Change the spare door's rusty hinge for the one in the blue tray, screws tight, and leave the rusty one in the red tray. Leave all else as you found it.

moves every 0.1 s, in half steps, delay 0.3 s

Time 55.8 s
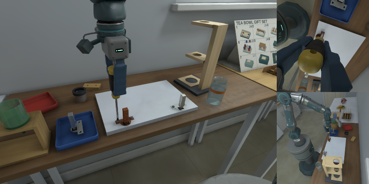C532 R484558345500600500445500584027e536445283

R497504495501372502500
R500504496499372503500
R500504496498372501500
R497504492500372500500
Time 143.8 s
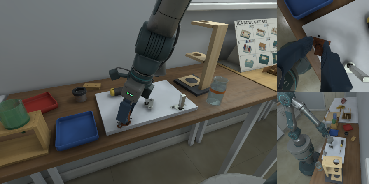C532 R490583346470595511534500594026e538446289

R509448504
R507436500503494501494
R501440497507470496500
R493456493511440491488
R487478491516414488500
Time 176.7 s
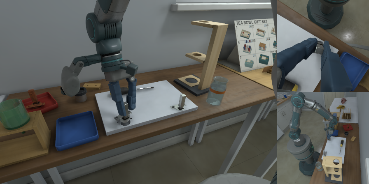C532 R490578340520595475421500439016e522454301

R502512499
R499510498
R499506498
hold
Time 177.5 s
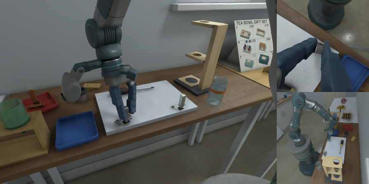C532 R490581340520595475421500439016e521455302

R499498498500516500500
R499498498500522500500
R499496498500524500500
R497496499500524500500
R498498501501524502500
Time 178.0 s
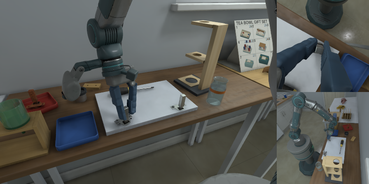C532 R490582340518595473416500446016e521455303

R497498499501524502500
R499498498500526500500
R497498499500524500500
R498498501500520500500
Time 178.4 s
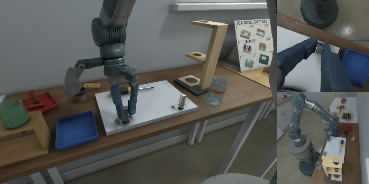C532 R489582340513595470409500459016e522455304

R500498500500512500500
hold
R502498499503496501500
R503498498503484501500
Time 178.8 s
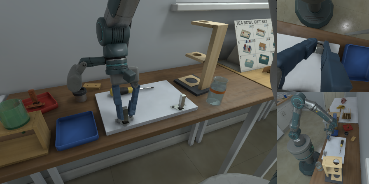C532 R489582340509594468404500472016e523455304

R504498500500476500500
R506498498500474500500
R504498500500480500500
R503496498500484500500
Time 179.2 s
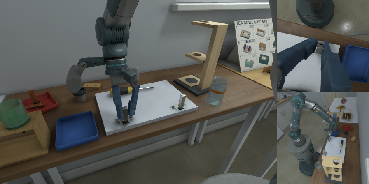C532 R489582340512595470407500464016e523455304

R502496499500488500500
R502496499500494500500
R499496498500506500500
R499498498500514500500
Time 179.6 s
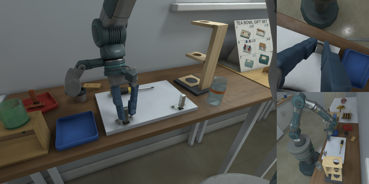C532 R490582340515595471410500455016e522455304

R499500498500514500500
R500502500501510502500
R500506500
R502506499
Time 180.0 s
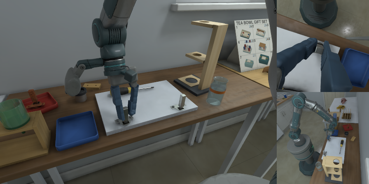C532 R489582340513594470408500461016e522455304

hold
hold
R502504499500500500510
hold
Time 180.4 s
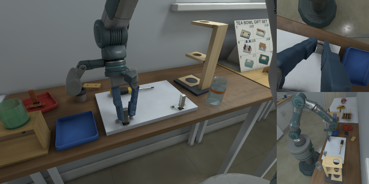C532 R489583340512595470407500463016e522456304

hold
hold
hold
hold
hold
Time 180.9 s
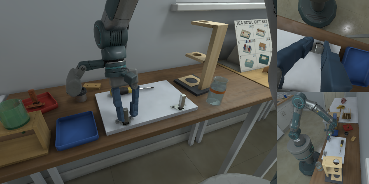C532 R489584340512595470407500463026e522456305

hold
R497486499500500500506
R493472500
R491452501
R494440506501496502515
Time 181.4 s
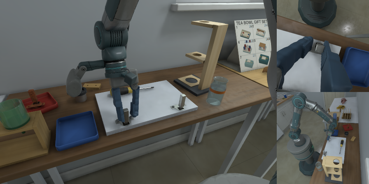C532 R489584340512595470407500463026e522456304

R493440523501476509500
R490450544503454517507
R487470565506428525500
R485486578508412528500
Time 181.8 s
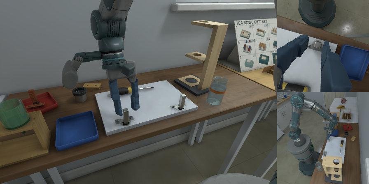C532 R488574341512595471408500461041e525453300

R484498583510402527500
R483502582513402525500
R485504581516402521500
R485506578515406516500
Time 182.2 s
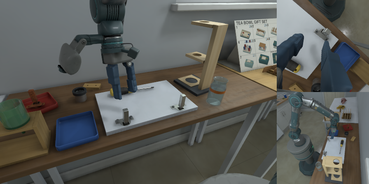C532 R485569354508598480440488421048e525454303

R484508569515416512500
R489508557514432508500
R492506540512450504500
R495504527509466504500
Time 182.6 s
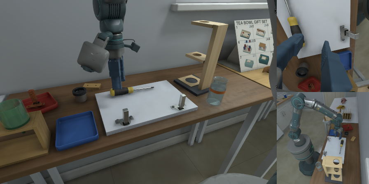C532 R481570371503600493504492400048e524457308

R499502513504482502500
hold
R500498500
hold
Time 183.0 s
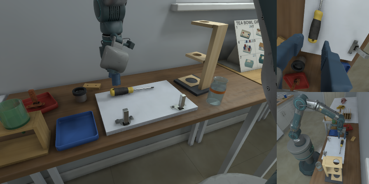C532 R479572378500600500536500407048e523458310

hold
R505516504500504500500
R509534511501506502497
R510552512500508500500
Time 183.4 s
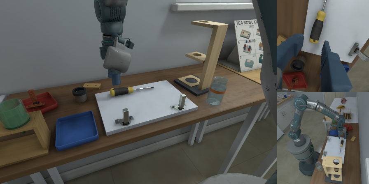C532 R479572379500600500537500407048e523458310

R508554509
R505554504502504499500
R502546503
R499534503
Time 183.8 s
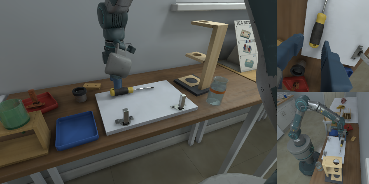C532 R480578381500600500534500406048e522461313

R499522506
R499512503
hold
R502500499
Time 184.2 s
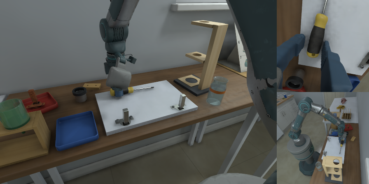C532 R481589382501600500532500405045e519465318

R502500499500500500476
hold
hold
hold
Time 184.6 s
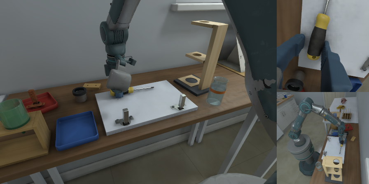C532 R481590382500600500532500405045e519465319

R502500499500500500500
hold
hold
hold
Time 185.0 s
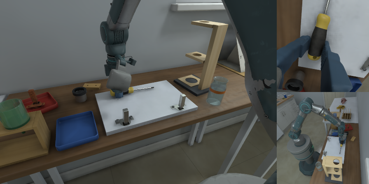C532 R481590382500600500532500405032e519465319

R502478499
R502458499
R501438497497500502500
R500434493489502502500
R499434487473504510500
R499436479455504522500
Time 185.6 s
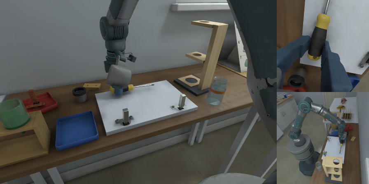C532 R481583382500600500532500405032e521463316

R495434473437502542500
R490426469431500563500
R486420466436502583500
R485416469448508594500
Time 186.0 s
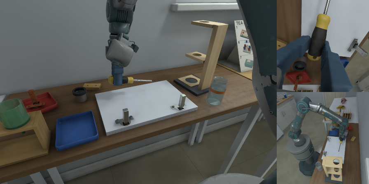C532 R480572379490597479531483407032e524463318

R486416474464514603500
R488418477477522607500
R489426483493530601500
R493436488502534589500
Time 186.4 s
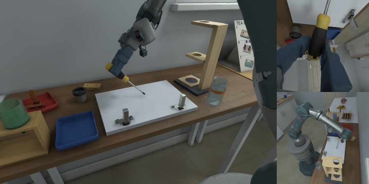C532 R477557374443562446545468416032e534468328

R496464493506528562500
R498492494505520537500
R498514497502510515500
R500522496
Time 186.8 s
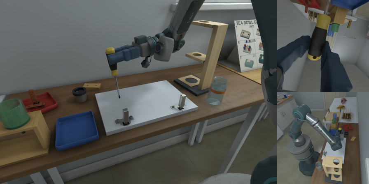C532 R475543371408507462538497408032e544469332

R501522497
R501518497
R499510498
hold
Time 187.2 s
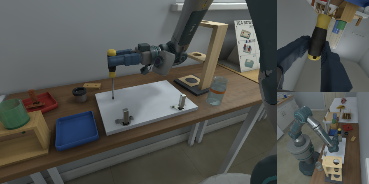C532 R475546371406501466534500406032e544471334

hold
R496508498501500497506
hold
R498512497
R498518497500500500500
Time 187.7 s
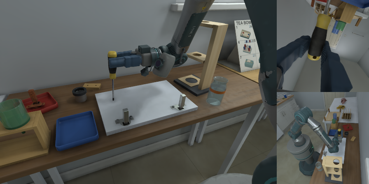C532 R476547371406500466534500406032e544472335

R501524497502500492500
R504528500505500478500
R506530501508500464500
R506532501511500458500
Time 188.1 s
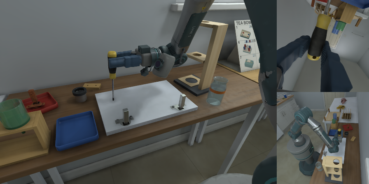C532 R476547371406499466534502406033e544472335

R503528498512500455500
R501528494512500455500
R498524494512500452500
R498522494512500452500
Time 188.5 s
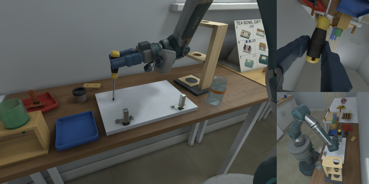C532 R477549372408521467534503406033e545465328

R496522493512500452500
R498520494512500452500
R497520492514500451500
R497518492514500451500
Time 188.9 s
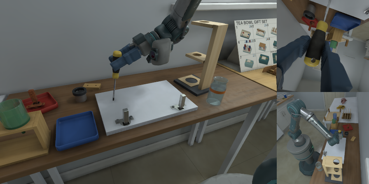C532 R478551372417548471534502406033e543459320

R497516492514500451500
R498516494514500451500
R498514494516500450500
R497514492516500450500
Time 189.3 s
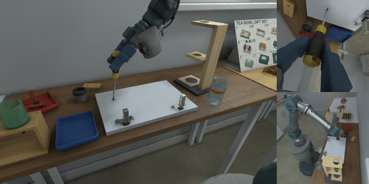C532 R477554372440577479534502406032e539453308

R497512492516500450500
R498512494516502450500
R498510494515502448500
R500510496515500448500
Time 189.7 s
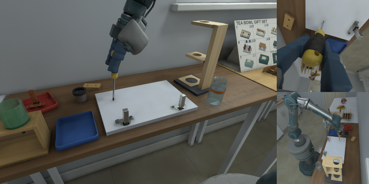C532 R477555372464593488535502406032e535451303

R500512496512500459492
R501516497
R501520497500500496500
R502528499497500502500
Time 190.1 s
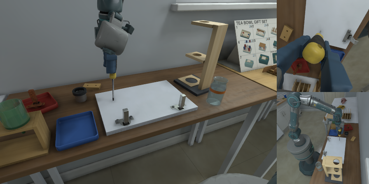C532 R476556371501600501535501406032e526453300

R502534499496500505500
R502542496
R503544493492500503500
hold
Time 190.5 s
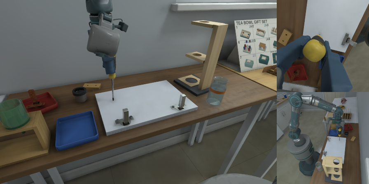C532 R476557372505600505534503406032e525453300

R502540492490500499490
hold
R502540489
R502542489
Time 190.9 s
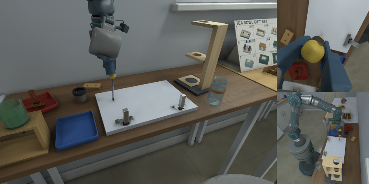C532 R476557372503600506534505406032e525453300

hold
R504544491
hold
hold
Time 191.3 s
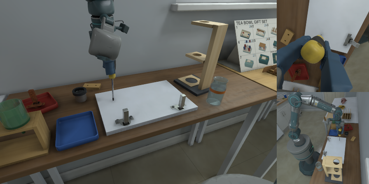C532 R476557372503600507534505406031e525453300

hold
R500540493488500500504
R500538496487500501500
R498536501
R499530503489500502500
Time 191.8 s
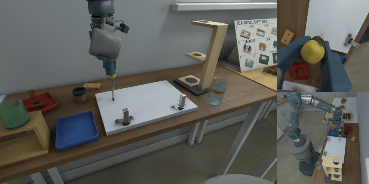C532 R476558372503600507534505406031e525453300

R498524501492500503500
R498522501
hold
R500522496497500502490
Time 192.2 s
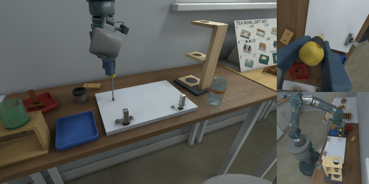C532 R475558373501600503535502406030e525454302

hold
hold
hold
hold
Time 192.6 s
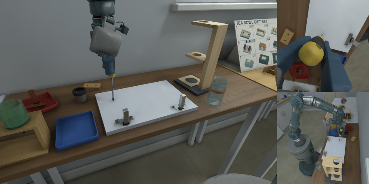C532 R475558374501600502535502406030e524454303

hold
R498512494
R498500494
R500490493
R501478494
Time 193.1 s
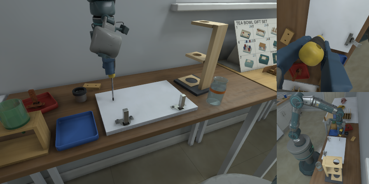C532 R475558374501600502535502406030e524454303

R503468498
R502470499
R501482497
hold
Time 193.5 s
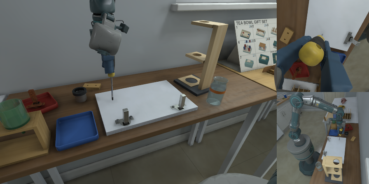C532 R475556374500600500535500406030e525454302

hold
hold
R505496485500490500500
R507494467500476500500
R511490446500460500500
